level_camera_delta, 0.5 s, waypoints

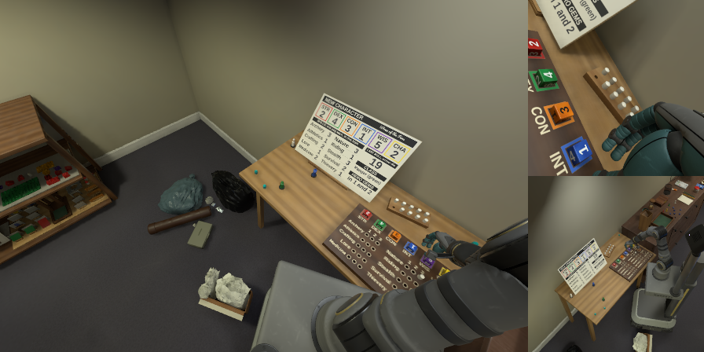R 519 641 197, 0 100 -4, 45 3 89, 20, tips 13 23 105, 20 56 106, 6 56 106. Base. Camera 1483, 0 79 61, 100 0 0

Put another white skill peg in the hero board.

R530514668504445500501t500500500i499501500m500500500 B500500500
